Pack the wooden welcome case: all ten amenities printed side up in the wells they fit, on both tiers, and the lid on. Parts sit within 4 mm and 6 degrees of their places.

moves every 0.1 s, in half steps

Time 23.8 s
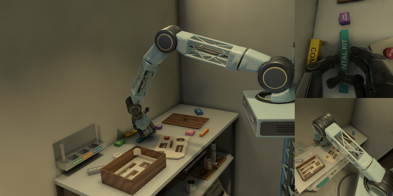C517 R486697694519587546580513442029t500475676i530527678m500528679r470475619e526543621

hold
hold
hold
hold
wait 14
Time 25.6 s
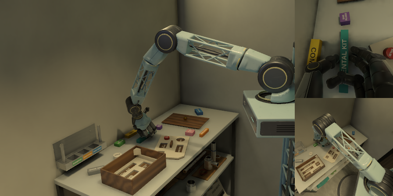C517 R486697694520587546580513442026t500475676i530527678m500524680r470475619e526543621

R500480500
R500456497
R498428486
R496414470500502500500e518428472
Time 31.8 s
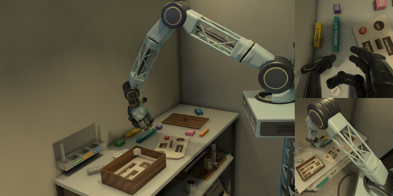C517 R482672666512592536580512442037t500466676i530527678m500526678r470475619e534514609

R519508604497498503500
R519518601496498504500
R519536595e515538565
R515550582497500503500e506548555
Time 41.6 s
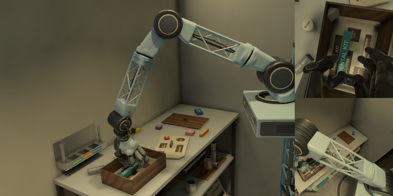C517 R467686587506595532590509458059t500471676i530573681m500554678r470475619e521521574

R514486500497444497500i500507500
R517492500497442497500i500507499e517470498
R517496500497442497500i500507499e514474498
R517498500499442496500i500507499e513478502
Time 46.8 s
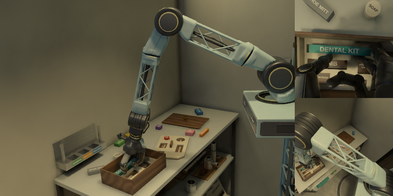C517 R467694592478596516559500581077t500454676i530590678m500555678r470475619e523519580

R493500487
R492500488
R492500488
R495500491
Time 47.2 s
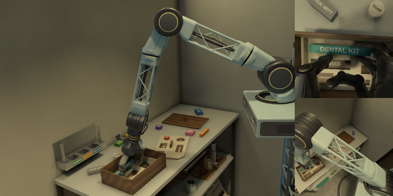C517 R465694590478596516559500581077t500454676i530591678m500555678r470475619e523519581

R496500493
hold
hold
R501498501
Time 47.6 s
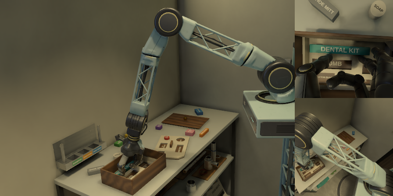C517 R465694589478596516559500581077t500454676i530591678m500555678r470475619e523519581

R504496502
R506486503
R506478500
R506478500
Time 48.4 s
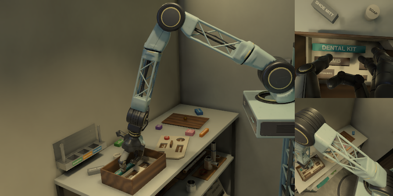C517 R466689590478596516559500581077t500454676i530591678m500555678r470475619e525515583

hold
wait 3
Rt500484500i500499499m500506500
Ri500496501
Ri500495501
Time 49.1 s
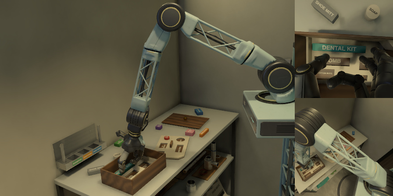C517 R466689590478596516559500581094t500442676i530588678m500559678r470475619e525515583

Ri500493502
Rt500497500i500494501
Ri500494501
Ri500495500
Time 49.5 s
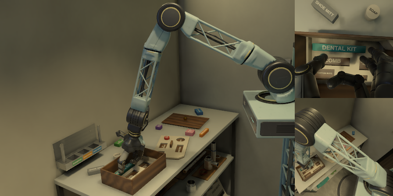C517 R466689590478596516559500581099t500438676i530579680m500560678r470475619e525515583

Ri500495500
Ri500495500
Ri500494500
Ri500494500
Ri500494500
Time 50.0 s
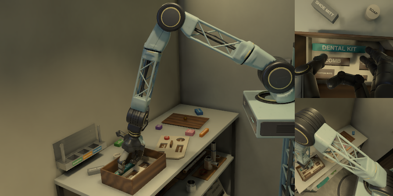C517 R466689590478596516559500581099t500438676i530571680m500560678r470475619e525515583

R500496500i500494500
R500480500500502500500i500495499
R497462500500504500500i500495499
R480440505503510503500i500495499
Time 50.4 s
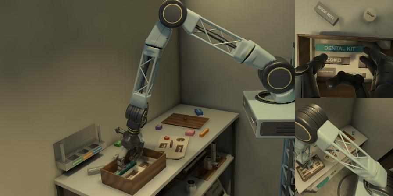C517 R465683590478596517561500580099t500438676i530564679m500560678r470475619e528512585

R460432508506518506500i500495499
R436444508507526507500i500497499
R420464512508532509500
R413482516510534507500
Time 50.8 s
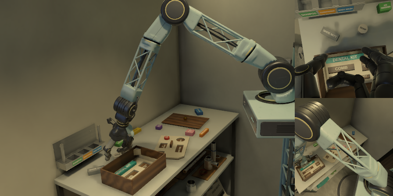C517 R451672592477594526576500565099t500438676i530560678m500560678r470475619e530509586

R413494513511534509500
R413504514513534507500e460556461
R413516514513532507500e456568459
R416534514513532507500
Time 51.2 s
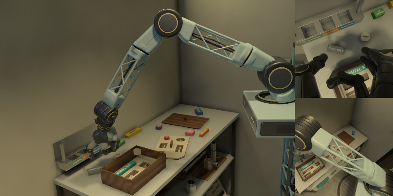C517 R432674596481590539590500545099t500438676i530561678m500560678r470475619e521521580

R425550514513530507500
R447562509510520504500
R472562502508512503500
R490548501
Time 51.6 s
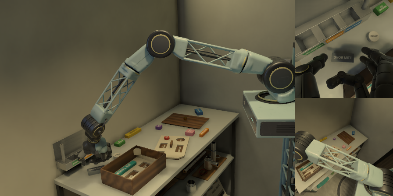C517 R423686597486587547595499531099t500438676i530561678m500560678r470475619e513541575

R497530500
R499516501
R501508501
R500504500
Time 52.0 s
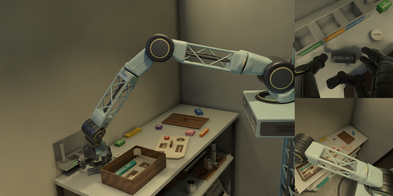C517 R422689597485587547595499531099t500438676i530561678m500560678r470475619e511545574

hold
hold
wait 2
R503514500
R503528500499502499500
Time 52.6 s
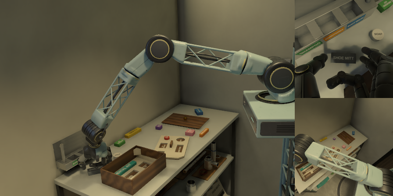C517 R423692597485587547595499531099t500438676i530561678m500560678r470475619e511546574

R501532501
R499524501
R500514500
hold
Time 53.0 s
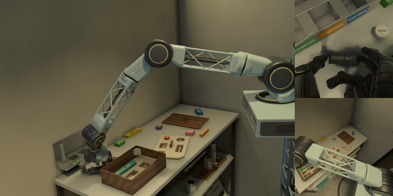C517 R423696597486587547595499530099t500438676i530561678m500560678r470475619e510551574

R500500500
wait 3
Rt500506500m500493500
hold
Rm500493500
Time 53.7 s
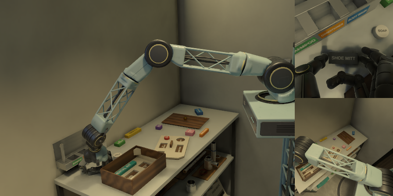C517 R422696597486587547595499530091t500441676i530561678m500556678r470475619e510550574

Rm500495500
Rm500495500
Rt500502499m500494500
Rt500503499m500493500
Rt500504499
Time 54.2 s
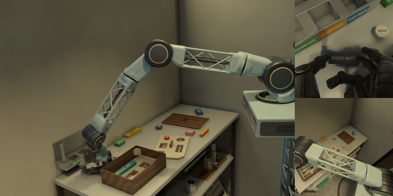C517 R422696597486587547595499530086t500442675i530561678m500552678r470475619e510550574

hold
Rt500505500
Rt500505501
hold
R500496500
R501478501
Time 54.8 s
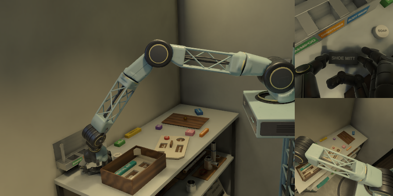C517 R422696597486587547595499530085t500443676i530561678m500552678r470475619e510550574

R504454502500498500500e511456495
R518426508500494500500e524422502
R536410515500488500500e535398511
R564418530500482500500
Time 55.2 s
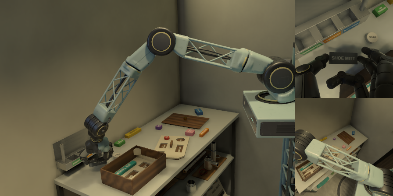C517 R426682599483587546594500535085t500443676i530561678m500552678r470475619e515535575

R588436537500478500500
R606460545500474500500
R618478551499472499500
R604492545500476497500e534442478
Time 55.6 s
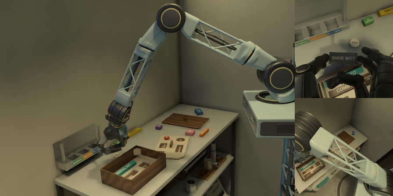C517 R448672608474587542585500553085t500443676i530560678m500552678r470475619e526513575

R571496529500484497500e519468471
R546500517501490499500e509484469
R542502518501492499500e505490473
R545502521500490497500e510486504
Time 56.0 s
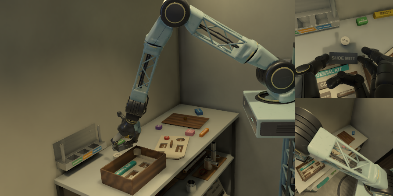C517 R461672614470587539579499561085t500443676i530561678m500552678r470475619e529508568

R546500520499490499500e516480548
R553500524500490500500
R559502527500486500500
R560500525500484500500e530480587
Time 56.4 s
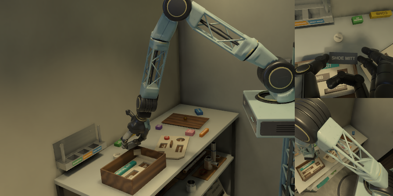C517 R472672619468587537574499568085t500443676i530561678m500552678r470475619e533503582

R562500527500484500500e531482573
R570500530500482500500e531484562
R577500532499480499500e533484560
R583500534499480499500e534484559
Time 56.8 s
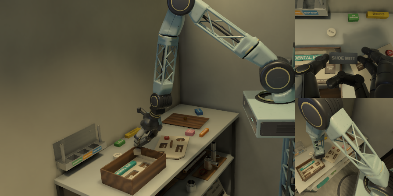C517 R487672625463587533564498577085t500443676i530561678m500552678r470475619e540499596

R585500537500480500500e533488557
R588500537500478500500e533490555
R590502539499478499500e533492555
R592506539497478500500e541498569
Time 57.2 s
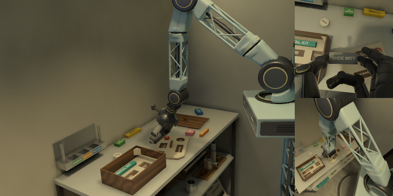C517 R504672632459587528553498585085t500443676i530561678m500552678r470475619e547497608

R592508539499478499500e549504586
R594516540500476500500e551512597
R597534543500476500500e546532606
R587550539499478499500e536552601
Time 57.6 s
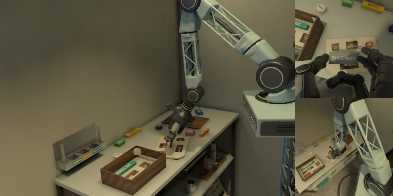C517 R527676642455587519535497594085t500443676i530561678m500552678r470475619e557500628

R560562525497484500500e512564582
R532560514499490501500
R513544505
R504526502
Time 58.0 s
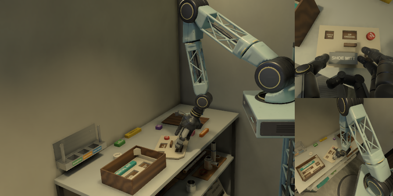C517 R535688646454587514527498596085t500443676i530561678m500552678r470475619e558512641

R501514501500500500500
R500508500
hold
hold
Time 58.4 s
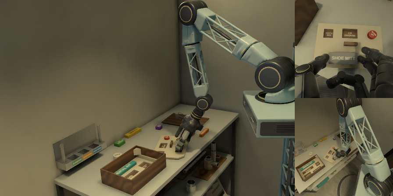C517 R536690646454587514527498596085t500443676i530561678m500552678r470475619e557515642

hold
hold
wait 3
R497506500501500499500
R497512500503500500500
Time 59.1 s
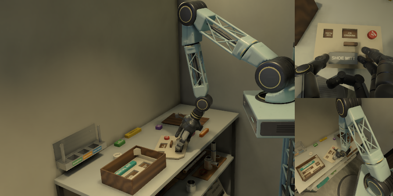C517 R535691646454587515527498596085t500443676i530561678m500552678r470475619e556515642

R496514498
R499512499
R501510499
R501508499
